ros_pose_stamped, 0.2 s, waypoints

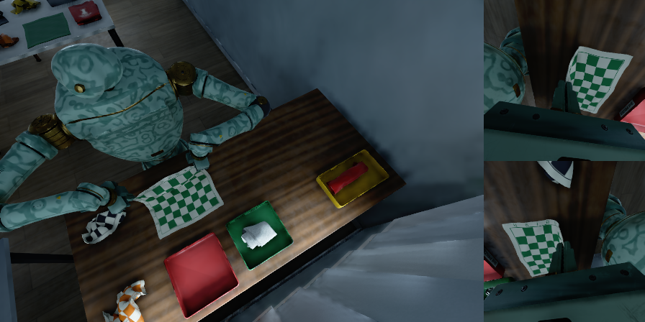R 342 -154 165, -17 21 -96, -98 -16 14, 2. L 342 135 164, -17 -21 -96, 98 -13 -14, 2. Base. Camera 763 118 1005, -37 21 -91, 50 87 0
right_pose: {position: {x: 0.3416, y: -0.1535, z: 0.1652}, orientation: {x: -0.751, y: 0.646, z: 0.136, w: 0.025}}
right_gripper: {position: 0.0017}
left_pose: {position: {x: 0.3416, y: 0.1347, z: 0.1637}, orientation: {x: 0.739, y: 0.660, z: -0.136, w: 0.024}}
left_gripper: {position: 0.0019}
base: {forward: 0.0000, left: 0.0000, turn_left: 0.000}

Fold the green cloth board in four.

right_pose: {position: {x: 0.3562, y: -0.1510, z: 0.1537}, orientation: {x: -0.733, y: 0.665, z: 0.145, w: 0.001}}
right_gripper: {position: 0.0033}
left_pose: {position: {x: 0.3552, y: 0.1372, z: 0.1523}, orientation: {x: 0.721, y: 0.678, z: -0.144, w: 0.002}}
left_gripper: {position: 0.0034}
base: {forward: 0.0001, left: -0.0001, turn_left: 0.000}
